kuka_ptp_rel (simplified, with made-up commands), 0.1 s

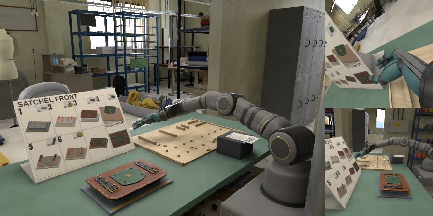R joints 17 67 14 42 59 58 8, 702 73 99, -3 98 -18, 90 -5 -44, 31, tips 13 17 104, 18 61 105, 3 61 105. Torso joints 505. Base. Camera -171 746 450, 70 -67 -24, -69 -72 -1

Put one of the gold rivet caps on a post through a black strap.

PTP_REL {A1 0.68, A2 -1.24, A3 0.12, A4 1.41, A5 -0.88, A6 1.13, A7 -3.56}
GRIP(31.8)
